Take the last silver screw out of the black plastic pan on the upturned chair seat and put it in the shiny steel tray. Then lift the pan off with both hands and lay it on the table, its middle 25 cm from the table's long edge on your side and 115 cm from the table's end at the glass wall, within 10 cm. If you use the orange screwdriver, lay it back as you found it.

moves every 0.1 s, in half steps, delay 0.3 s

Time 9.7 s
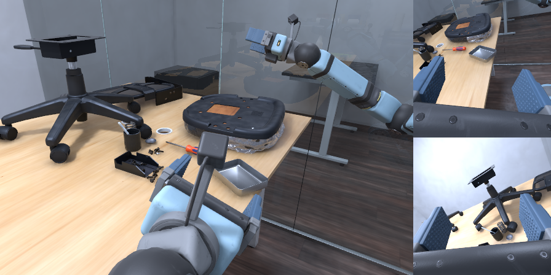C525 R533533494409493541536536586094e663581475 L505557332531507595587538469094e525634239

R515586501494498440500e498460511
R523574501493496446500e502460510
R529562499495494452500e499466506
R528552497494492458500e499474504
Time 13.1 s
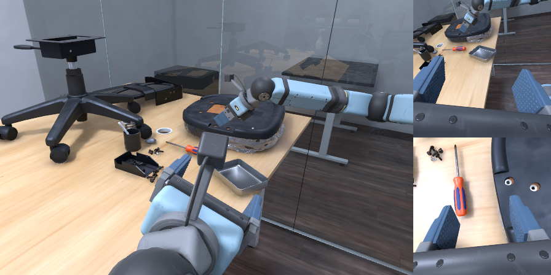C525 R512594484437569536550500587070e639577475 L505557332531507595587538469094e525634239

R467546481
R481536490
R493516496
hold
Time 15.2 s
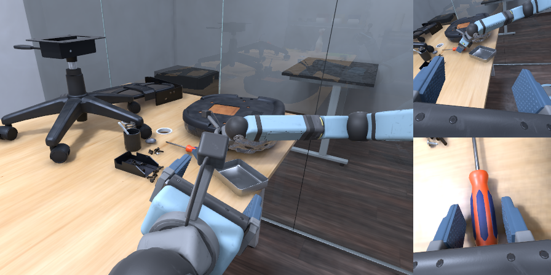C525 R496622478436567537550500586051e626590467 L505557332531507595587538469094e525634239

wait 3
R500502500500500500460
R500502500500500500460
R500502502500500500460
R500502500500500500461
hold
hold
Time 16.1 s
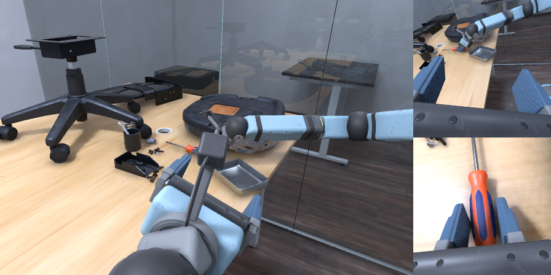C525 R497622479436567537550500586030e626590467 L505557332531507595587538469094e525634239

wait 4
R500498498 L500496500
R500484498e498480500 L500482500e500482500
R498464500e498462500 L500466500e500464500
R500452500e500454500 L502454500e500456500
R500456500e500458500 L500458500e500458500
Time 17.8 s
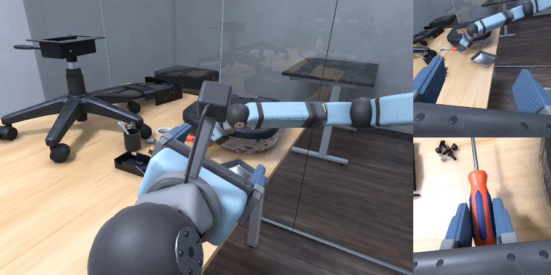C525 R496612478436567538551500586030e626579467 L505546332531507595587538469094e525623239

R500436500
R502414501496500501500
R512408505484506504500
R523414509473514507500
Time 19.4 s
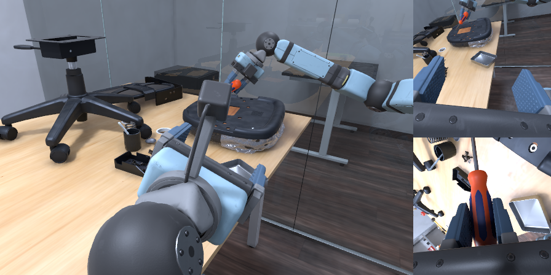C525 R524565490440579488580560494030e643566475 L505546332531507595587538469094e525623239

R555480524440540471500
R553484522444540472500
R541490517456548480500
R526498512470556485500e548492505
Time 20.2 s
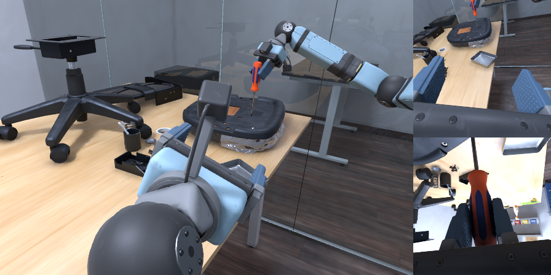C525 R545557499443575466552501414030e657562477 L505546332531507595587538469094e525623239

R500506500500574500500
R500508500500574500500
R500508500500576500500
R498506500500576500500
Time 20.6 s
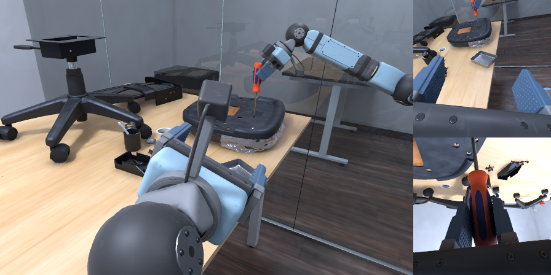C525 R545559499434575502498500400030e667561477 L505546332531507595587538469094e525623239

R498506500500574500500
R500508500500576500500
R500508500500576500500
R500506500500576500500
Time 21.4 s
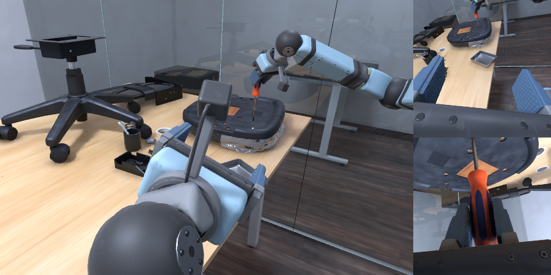C525 R545562499474574562408500461030e648566476 L505546332531507595587538469094e525623239

R500506498500552498500e460460504
R500506498500548500500e480400519
R502502500498546500500e488378519
R502502500498544500500e478380510
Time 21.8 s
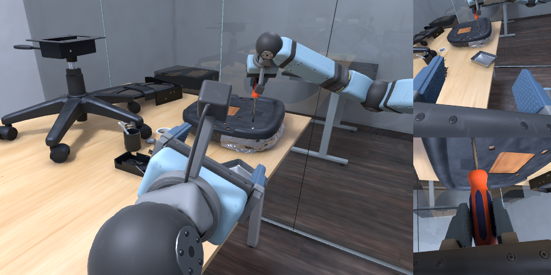C525 R545564499505574567400500508030e635563475 L505546332531507595587538469094e525623239

R500506500498550500500e469386499 Le500502500
R500506500498560500500e454390487
R502504500500554500500e459414483
R502500500500538500500e468444485
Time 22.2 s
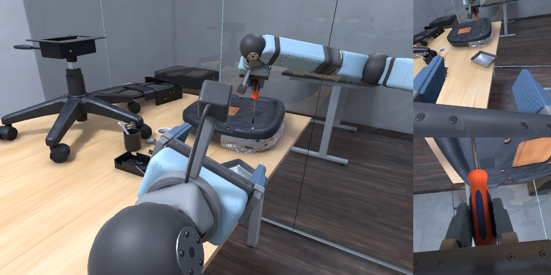C525 R545565499529574561410500543030e630537477 L505546332531507595587538469094e525623239

R500502500500520500500
R500502500
hold
R500498500500500500500
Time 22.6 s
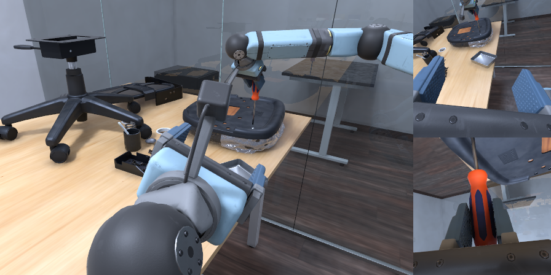C525 R545565499548574547430500571030e623524474 L505546332531507595587538469094e525623239

hold
R500506498e498494499
R499514496500500502500e498492499
R499514496e498492499
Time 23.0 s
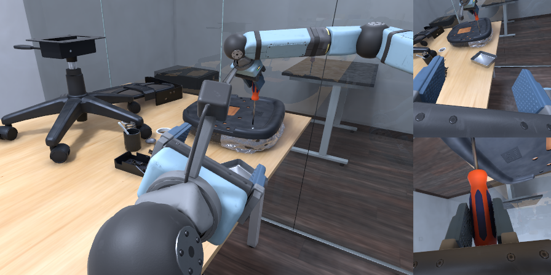C525 R545565499549574546431500572030e623524474 L505546332531507595587538469094e525623239

R500512498e498492499
Re498494499
hold
R500504502
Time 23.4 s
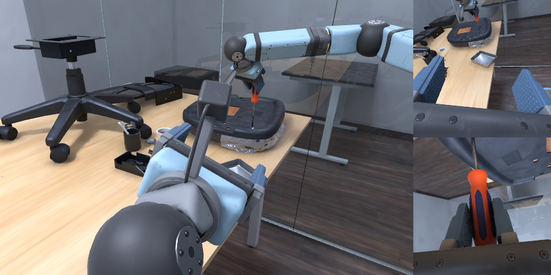C525 R545568499548574546431500572030e622522474 L505546332531507595587538469094e525623239

hold
R500504502500502500508
hold
R500504500498500500500e498490499
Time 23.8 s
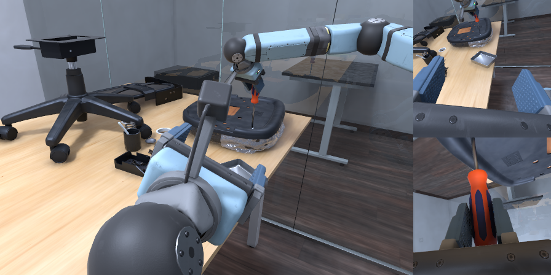C525 R545568499548574546431500572030e622522474 L505546332531507595587538469094e525623239

R500504500492500508500e508482500
R498506499482500519508
R498502499477500524500
R497498497475500525500
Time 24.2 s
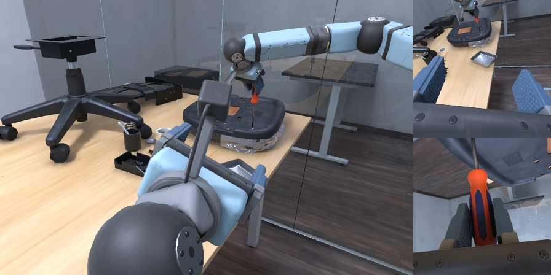C525 R545569499547577544431500573030e623520473 L505546332531507595587538469094e525623239

R497498495475500525500e535506510
R497500497476500526508
R497500497476500526500
R498502499475500525500 L500500500
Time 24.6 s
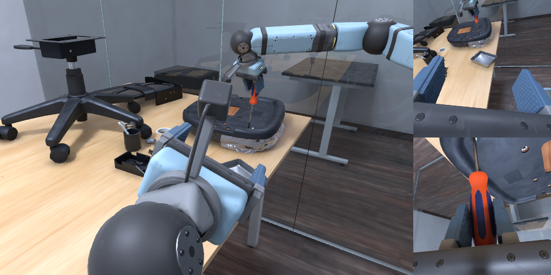C525 R544569498531590529431500573030e630522476 L505546332531507595587538469094e525623239

R497500497475500525500
R497498497476500526500
R497498497475500525500
R497500497475500525500
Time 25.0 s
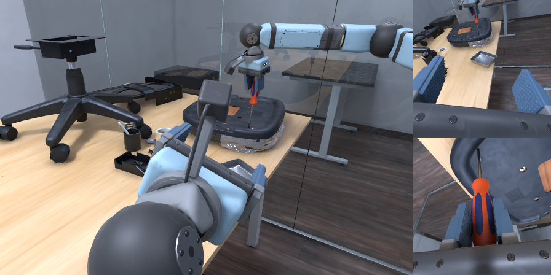C525 R544569497512599512431500573030e637525478 L505546332531507595587538469094e525623239

R498506499484500518500
R500516500
R498526500
R498530500
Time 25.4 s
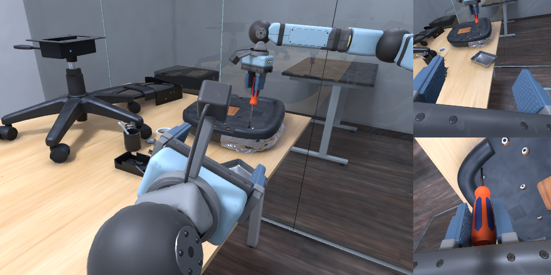C525 R543568497495600496432499573030e643529479 L505546332531507595587538469094e525623239

R500528500
R500520502
R498516500
hold
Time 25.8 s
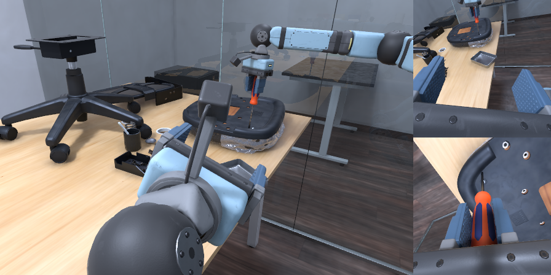C525 R543572497494600496432499573030e644530479 L505546332531507595587538469094e525623239

hold
R498508499
R497506497
R492504492
R487504489
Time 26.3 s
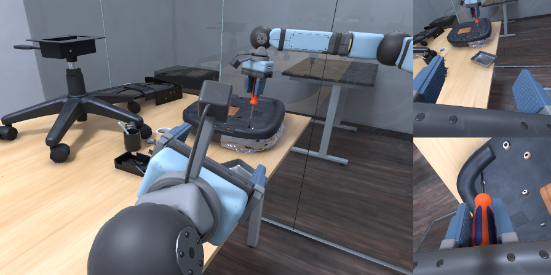C525 R543573497495600496432499573030e644530479 L505546332531507595587538469094e525623239

R487504487
R487506489
R489506488
R489506490
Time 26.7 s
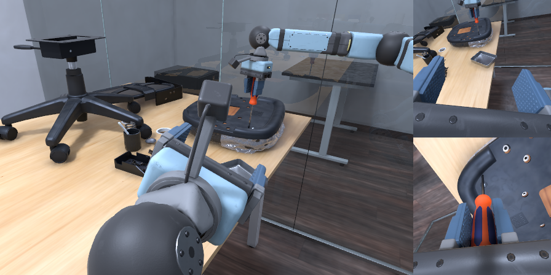C525 R541572495494600496432499573030e642530479 L505546332531507595587538469094e525623239

R492506494
R497506497
hold
hold
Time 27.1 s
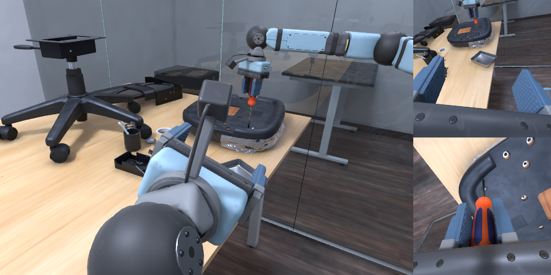C525 R539572493495600497432499573030e640530479 L505546332531507595587538469094e525623239

R500506498496500499490
R500504500
R500496500
R502488500
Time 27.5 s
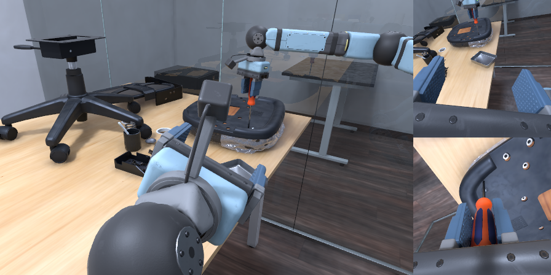C525 R539572493494600496432499573030e640530479 L505546332531507595587538469094e525623239

R508484506503500497500
R513490513507500494500
R514498515
R514502515
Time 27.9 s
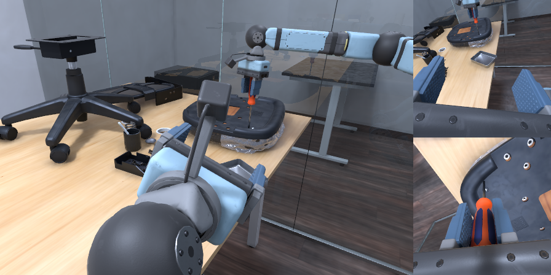C525 R539571493495600495432500573029e640530479 L505546332531507595587538469094e525623239

R509502510
R503502503
hold
hold
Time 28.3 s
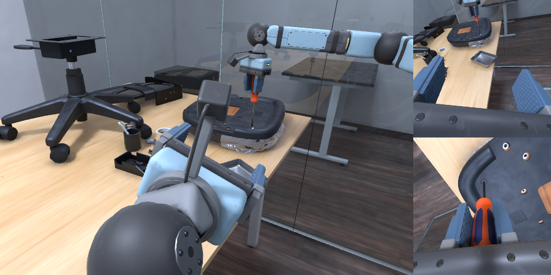C525 R542570496497600497432500573029e642530479 L505546332531507595587538469094e525623239

hold
R502500501
R504500501
R502502500
R500504500
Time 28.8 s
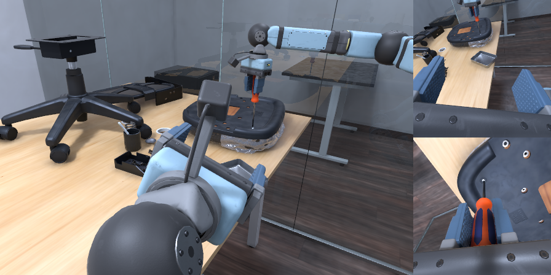C525 R543571496497600497432500573029e642530479 L505546332531507595587538469094e525623239

R500506500
R500506500
R500506500
hold
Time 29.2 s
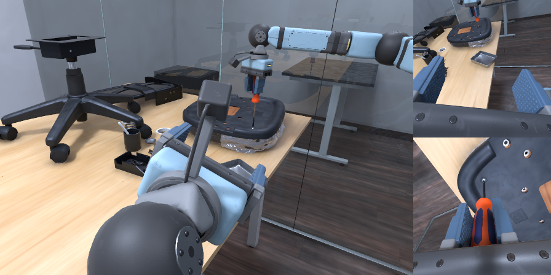C525 R543571496497600497432500573029e642530479 L505546332531507595587538469094e525623239

hold
R500508500
R500510500
R500514500
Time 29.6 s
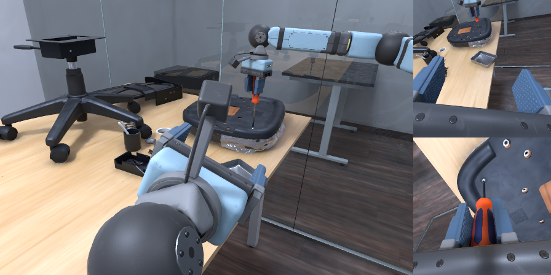C525 R543571496497600498432500573029e642530479 L505546332531507595587538469094e525623239

R500520500
R500526500
R500530502498498500500
R500530502498496500500e504504501
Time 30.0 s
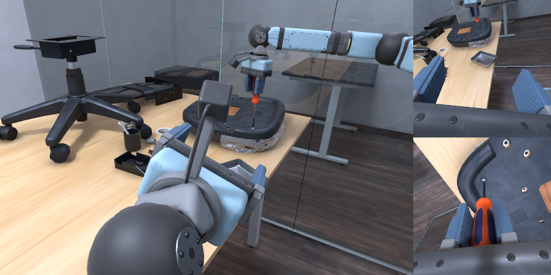C525 R543571496497600498432499573029e642530479 L505546332531507595587538469094e525623239

R500530502496492499500e500502500
R500530502496482499500
R502530501498474499500
R504530501498470500500
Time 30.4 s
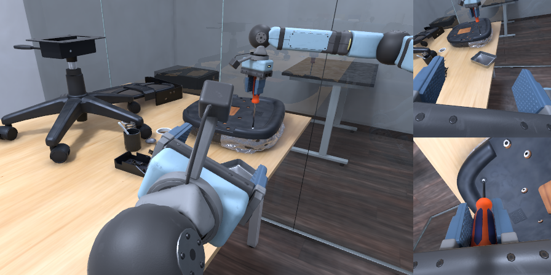C525 R543571496497600499429499571029e642529479 L505546331531507595587538469094e525623239

R504530501496466501500
R504530501496462499500
R504530501498458499500
R507530502498446500500e509508502
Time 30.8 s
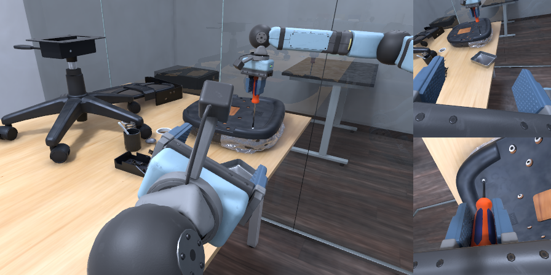C525 R544571495498600498415499553029e643530479 L505546331531507595587538469094e524623239

R509530504496432501500e511504502
R509530504498426499500
R507530504500424498500
R508530506498424499500
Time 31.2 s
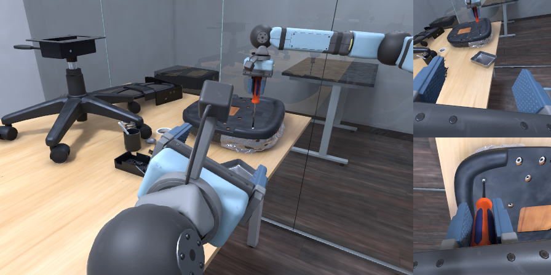C525 R545571495499600497401499515029e644530479 L505546331531507595587538469094e525623239

R508530508498424500500
R506530509498424500500e504504501
R505530511500422500500e506502501
R505530511500420500500e504506501
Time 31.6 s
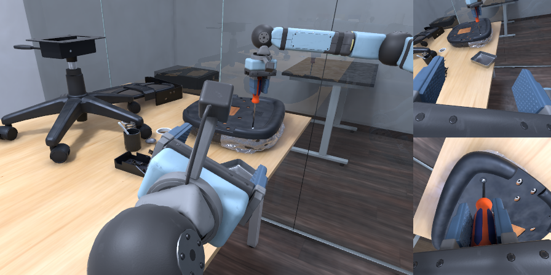C525 R547571495501600497408500460029e645531479 L505546331531507595587538469094e525623239

R503530512500420500500e504510501
R501530512500420500500e498506500
R501530514500420500500
R501530514500420498500
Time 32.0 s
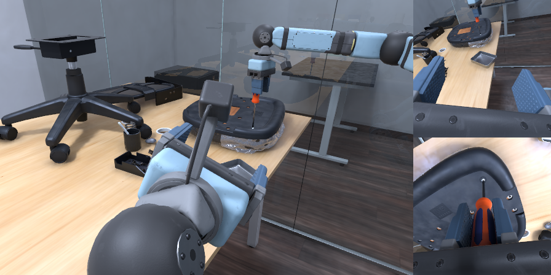C525 R549571497502600499444500417029e645531480 L505546331531507595587538469094e525623239

R499530515500420498500
R497530513500422498500
R497530513501422498500e500504500
R495530514502422500500e496500501
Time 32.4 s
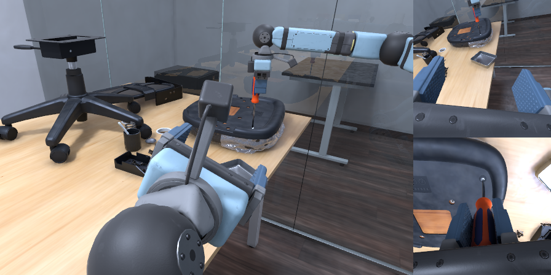C525 R549571499502600500499500400029e645531479 L505546331531507595587538469094e524623239

R495530512502424500500
R493530512502424500500
R490530511502422500500
R488530511500424502500
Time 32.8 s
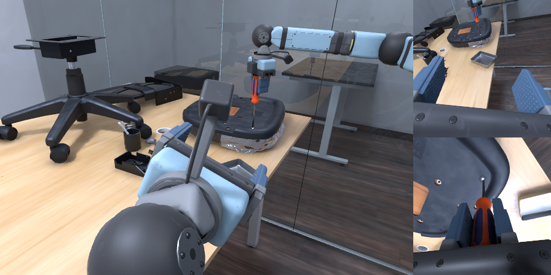C525 R548571501503600501554500416029e644531479 L505546331531507595587538469094e525623239

R488530509500424502500e500506500
R487530507502424501500e498502500 Le500500500
R486530503502422501500e496504499
R486530503501422504500e500510500 Le494504501
